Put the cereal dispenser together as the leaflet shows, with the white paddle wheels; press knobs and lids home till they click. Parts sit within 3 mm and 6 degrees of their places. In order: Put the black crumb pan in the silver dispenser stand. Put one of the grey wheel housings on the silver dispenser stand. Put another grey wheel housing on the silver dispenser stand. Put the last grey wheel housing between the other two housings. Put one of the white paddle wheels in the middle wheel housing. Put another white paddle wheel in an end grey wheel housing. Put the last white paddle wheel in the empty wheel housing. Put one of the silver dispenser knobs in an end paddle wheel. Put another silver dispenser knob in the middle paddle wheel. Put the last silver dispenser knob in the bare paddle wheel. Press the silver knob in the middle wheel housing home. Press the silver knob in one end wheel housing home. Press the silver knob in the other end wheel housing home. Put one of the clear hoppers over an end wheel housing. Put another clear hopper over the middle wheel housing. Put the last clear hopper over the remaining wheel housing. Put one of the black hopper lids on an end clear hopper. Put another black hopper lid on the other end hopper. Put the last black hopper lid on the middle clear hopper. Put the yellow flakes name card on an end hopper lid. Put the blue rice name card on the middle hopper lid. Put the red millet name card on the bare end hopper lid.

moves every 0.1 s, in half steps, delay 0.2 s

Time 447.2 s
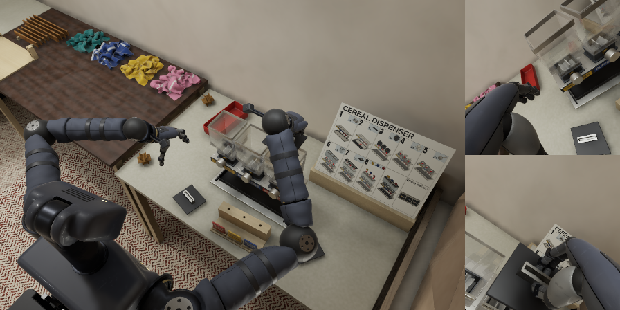C551 R532723442501600509559492580013t515532624i523560625m506560625r490543556l478542550e530714347 L435751458504600495439498421096t515518620i521387620m504388622r487386618l472390598e337707445

R500532500
hold
hold
R499498498
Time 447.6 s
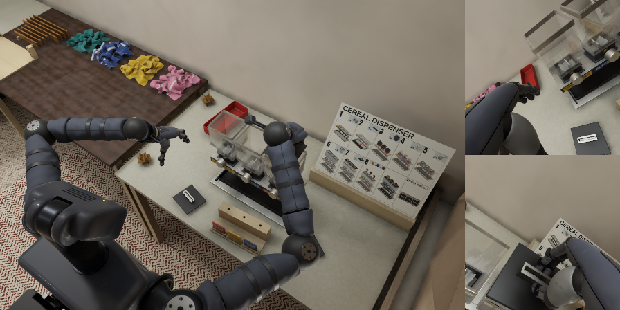C551 R533730442501599511559491580013t514532624i523559625m506560625r490543556l478542550e531719345 L435751458504600495439498421096t515518620i521387620m504388622r487386618l472390598e337707445

hold
R504504498498502501500
R504508500497504504500t503522492
R504508500500504504500
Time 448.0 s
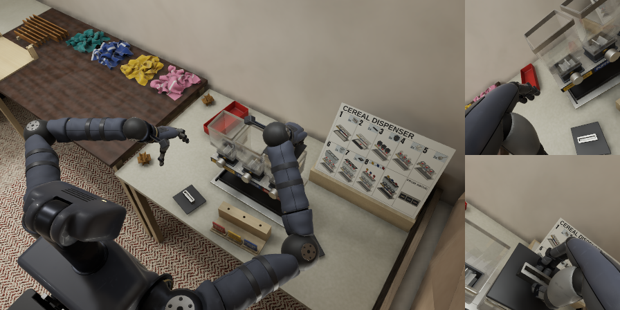C551 R533730442500599510560492580013t514532624i523559625m506560625r490543556l478542550e531719345 L435751458504600495439498421096t515518620i521387620m504388622r487386618l472390598e337707445

R502510499
R501510497500502500500
R501506493
R501502493497500499500
